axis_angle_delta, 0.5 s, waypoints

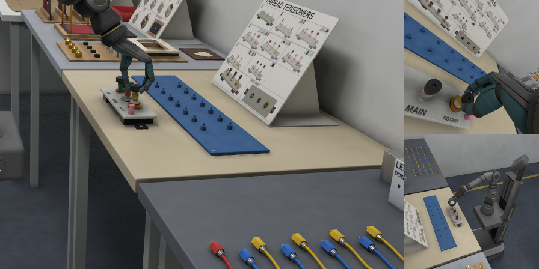R 426 -68 80, -1 1 -100, 94 -35 -1, 17, tips 12 24 104, 21 54 106, 5 54 106. Base. Camera 35 -1536 470, 34 89 -31, 94 -33 8

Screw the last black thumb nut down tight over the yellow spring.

position: 0.0 0.0 0.1; rotation: -0.01 0.00 -1.00 67.1; gripper: 0.2; thumb: 0.4 1.5 -0.5; index: -0.3 -1.2 -0.5; middle: 0.0 -0.8 -0.3
base: 0.0 0.0 0.0
